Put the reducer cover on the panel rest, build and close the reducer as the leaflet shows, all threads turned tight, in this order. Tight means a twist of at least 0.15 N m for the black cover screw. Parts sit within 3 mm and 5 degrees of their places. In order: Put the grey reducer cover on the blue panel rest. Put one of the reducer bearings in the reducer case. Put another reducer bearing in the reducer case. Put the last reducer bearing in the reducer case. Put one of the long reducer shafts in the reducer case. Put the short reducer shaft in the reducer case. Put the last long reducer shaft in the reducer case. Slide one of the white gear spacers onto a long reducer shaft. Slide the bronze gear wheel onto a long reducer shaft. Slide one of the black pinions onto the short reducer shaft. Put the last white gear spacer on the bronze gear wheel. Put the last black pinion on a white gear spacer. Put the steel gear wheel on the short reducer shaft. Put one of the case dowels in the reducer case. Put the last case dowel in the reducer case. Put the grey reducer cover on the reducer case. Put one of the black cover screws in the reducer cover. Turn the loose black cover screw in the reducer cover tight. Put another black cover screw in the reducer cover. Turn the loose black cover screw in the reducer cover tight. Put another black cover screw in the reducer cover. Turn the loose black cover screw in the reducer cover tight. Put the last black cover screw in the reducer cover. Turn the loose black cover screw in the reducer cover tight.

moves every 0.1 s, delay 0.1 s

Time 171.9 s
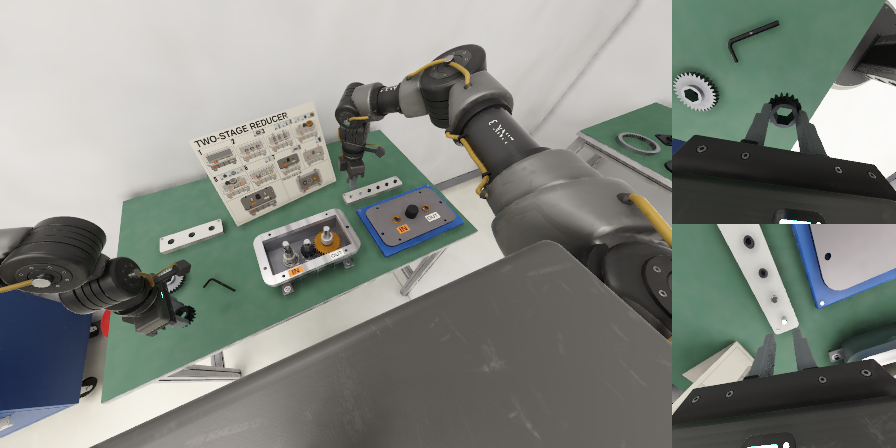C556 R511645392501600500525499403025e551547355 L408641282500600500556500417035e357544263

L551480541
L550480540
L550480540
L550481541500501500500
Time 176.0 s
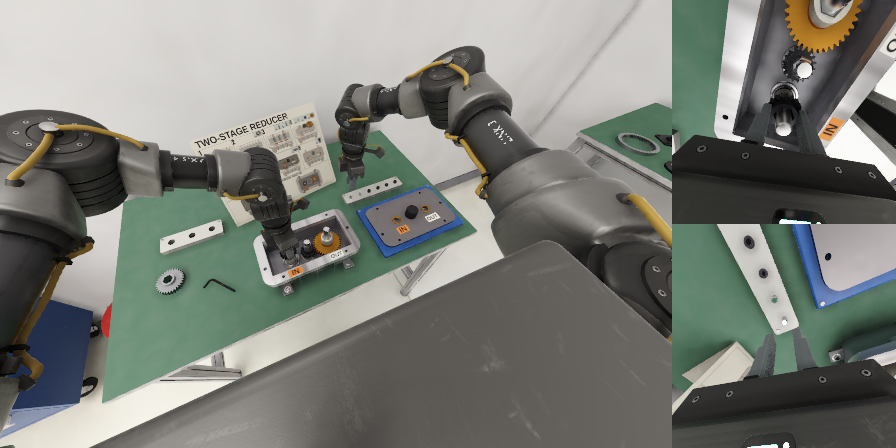C556 R511646392500600500525499403025e551547355 L462645326499600500554500416035e415546302

L500508499
L500507499
L500505500
L499502500
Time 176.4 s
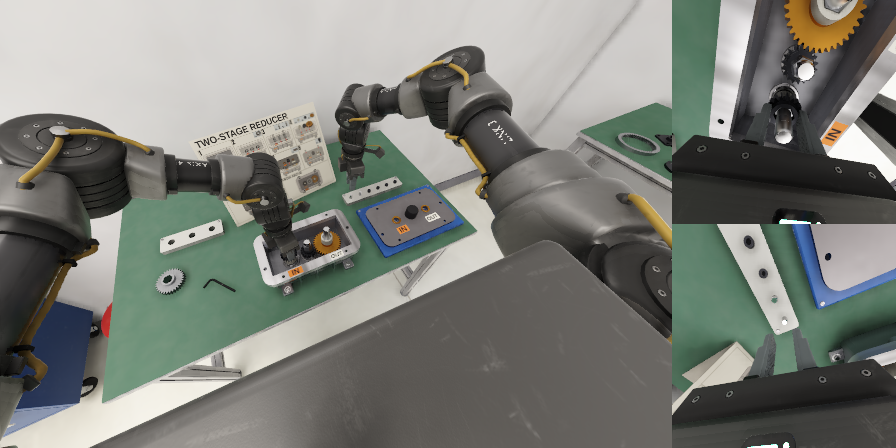C556 R511646392500600500525499403025e551547355 L462648326499600500554500416035e416547303

hold
hold
hold
L500500500500500500512
hold
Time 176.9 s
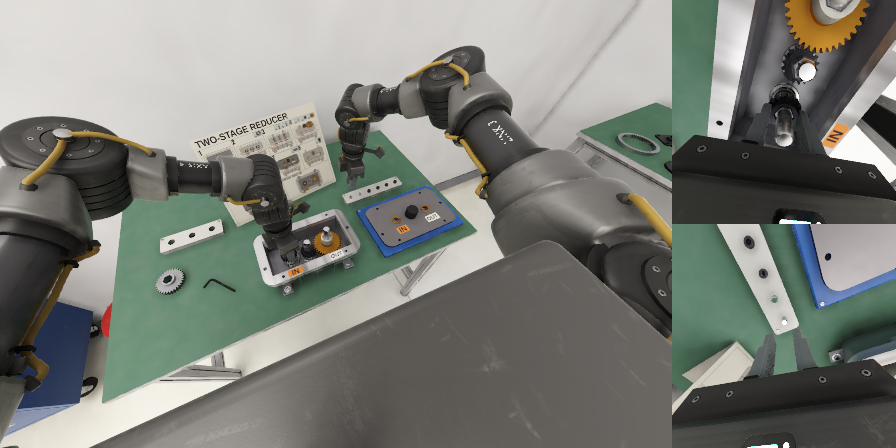C556 R511646392500600500525499403025e551547355 L462649326500600500554500416035e416548303

hold
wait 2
L500500499
hold
hold
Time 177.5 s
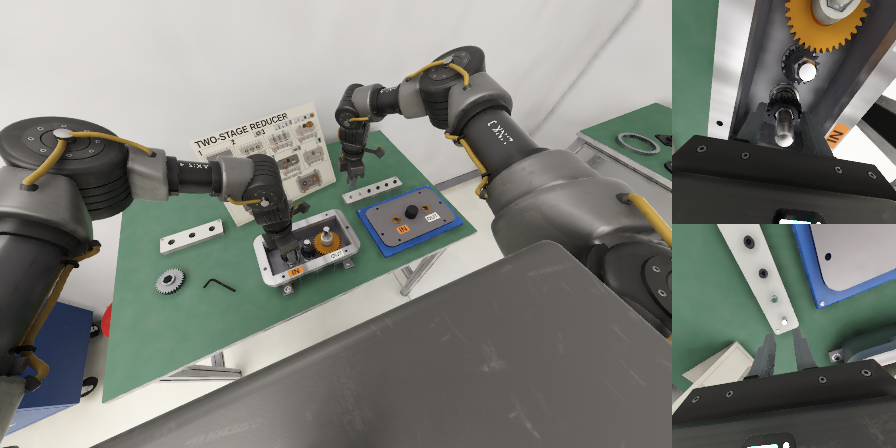C556 R511646392500600500525499403025e551547355 L462649326500600500554500416047e416548303

hold
L500497500
L500493500
L499487500
L497483499
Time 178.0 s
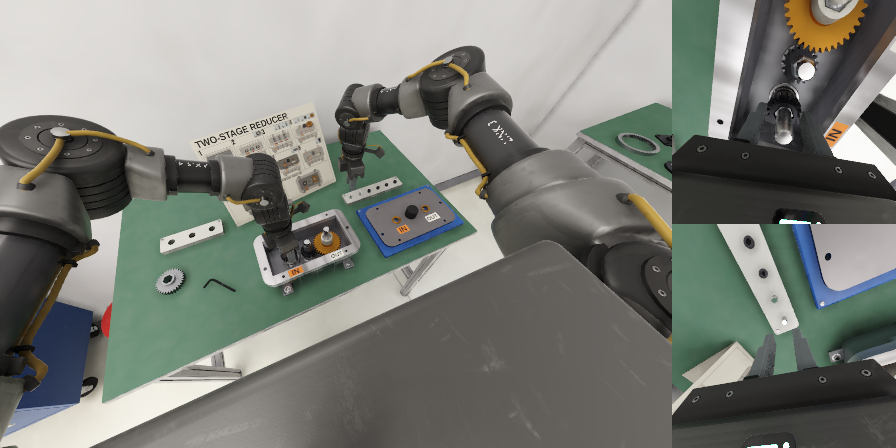C556 R511646392500600500525499403025e551547355 L462648326500600500554500416047e416547303

L491480496
L484479491
L472480487500499500500
L463485482e463483486
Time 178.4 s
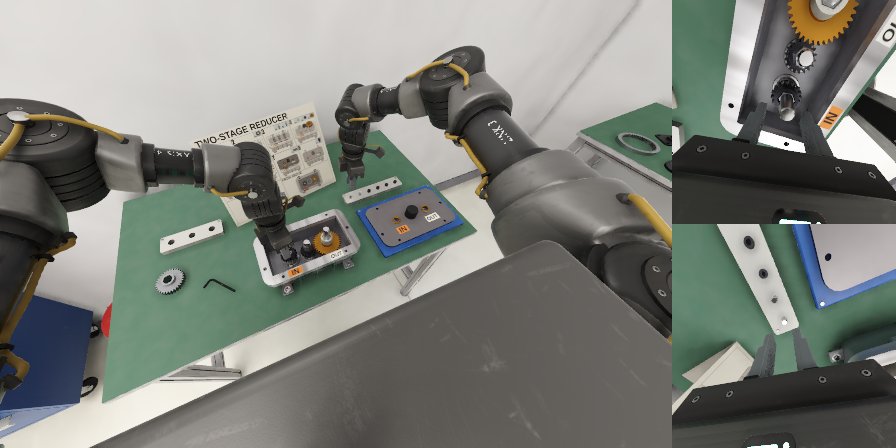C556 R511646392500600500525499403025e550547355 L460641325500600500554500416047e411541301

L453490478e456485481
L446493474500500500503
L441495474
L441496477499499500500
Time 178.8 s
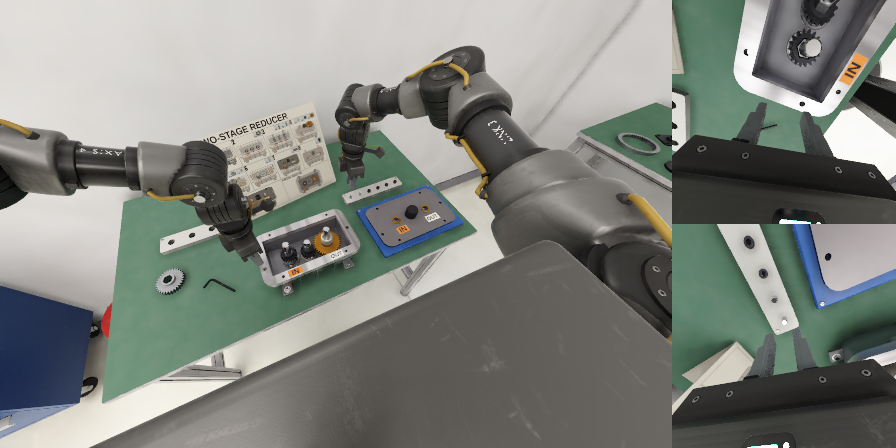C556 R511646392500600500525499403025e550547355 L443636317499600501555501417047e393535293

L439497481e452493464
L437497486e456492462
L436496492
L437496498
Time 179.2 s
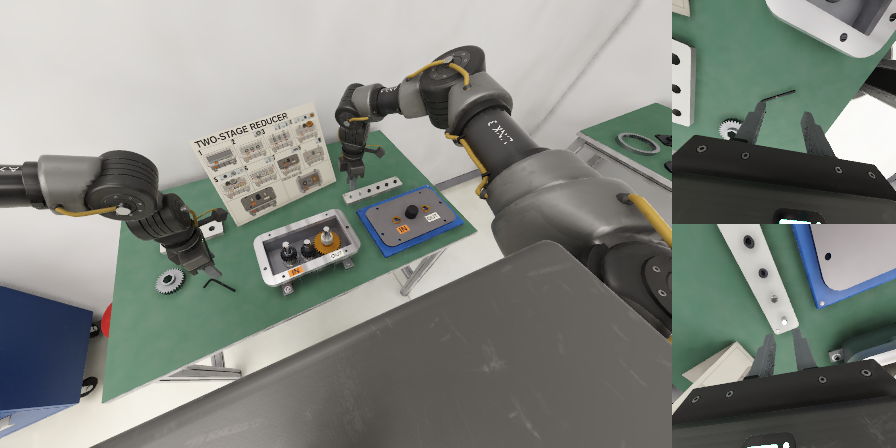C556 R511646392500600500525499403025e551547355 L416634308500600500556500417050e373533279

L436497502500499500500
L438498505
L444502505e485500479
L453505505
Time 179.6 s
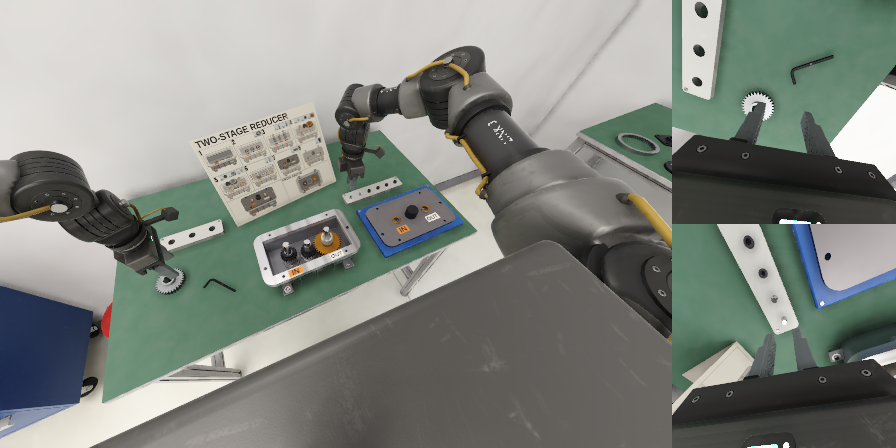C556 R511646392500600500525499403025e551547355 L390633308500600500556500417050e360532264

L464508503e492509490
L474509502e493515493
L485509501e496513497
L493507501
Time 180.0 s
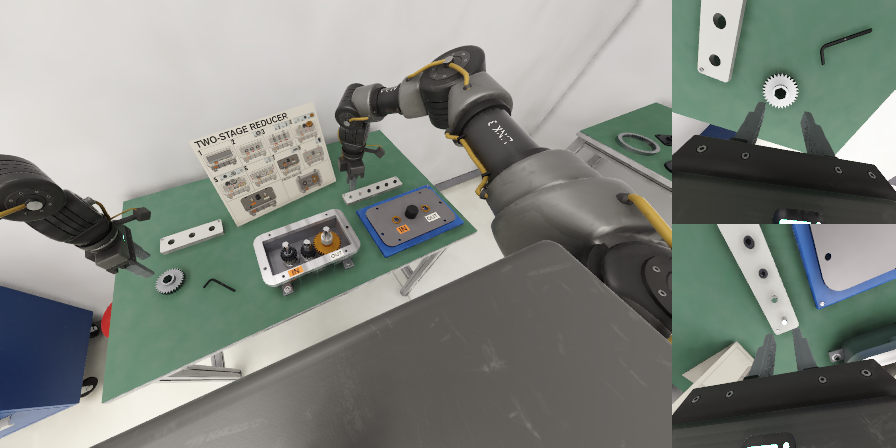C556 R511646392500600500525499403025e551547355 L374636309500600500556500417050e356535259

L499505500
hold
hold
hold
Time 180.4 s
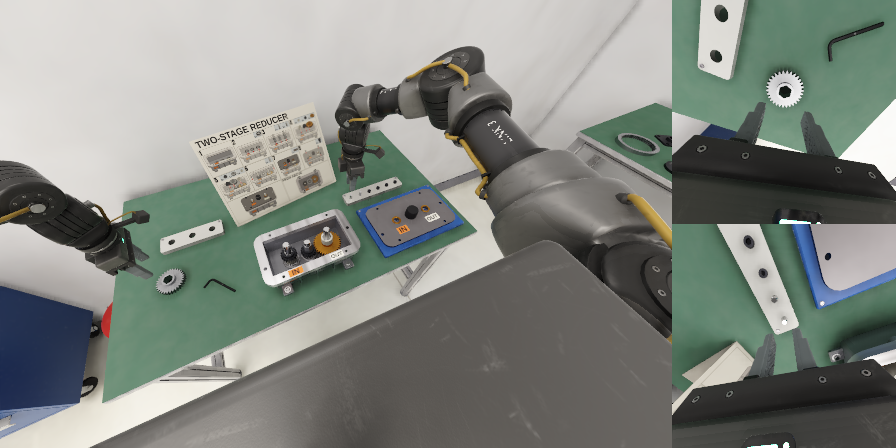C556 R511646392500600500525499403025e551547355 L372638309500600500556500417050e356538259

hold
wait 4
L500500501
hold
hold
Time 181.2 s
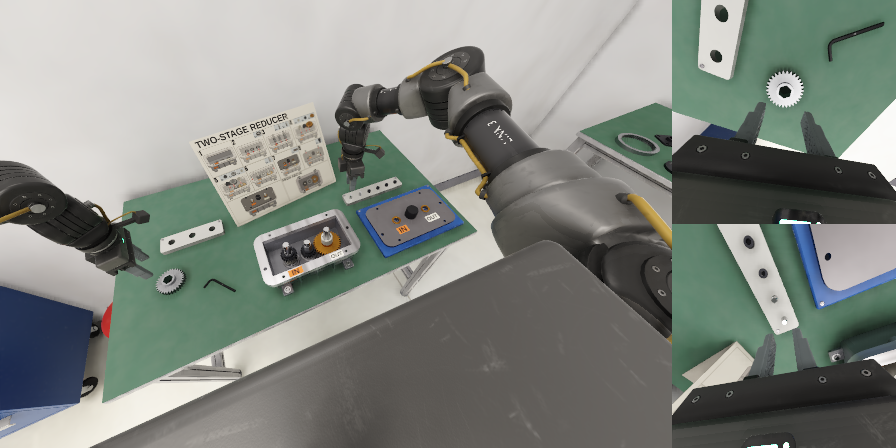C556 R511646392500600500525499403025e551547355 L372638310500600500557500417050e356538259

hold
L501505500
L501512500
L501523499500499500500
L501531500
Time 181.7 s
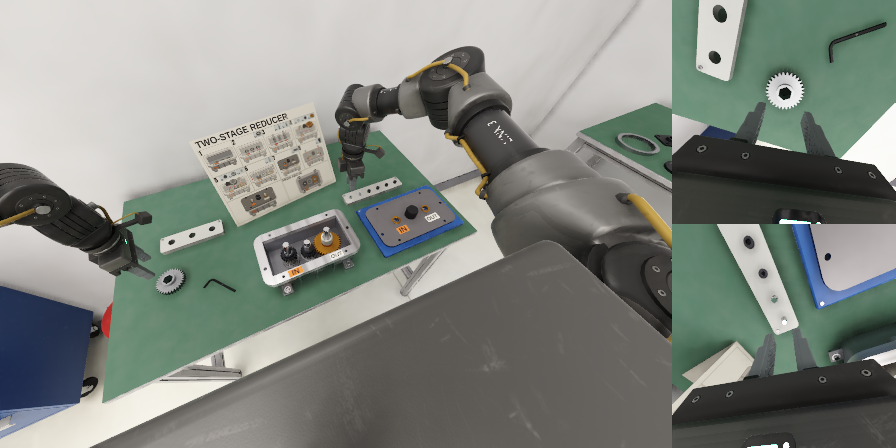C556 R511646392500600500525500403025e551547355 L372640310500600500557500417050e356539260

L501535500
L501535500
L501530499
L501524499
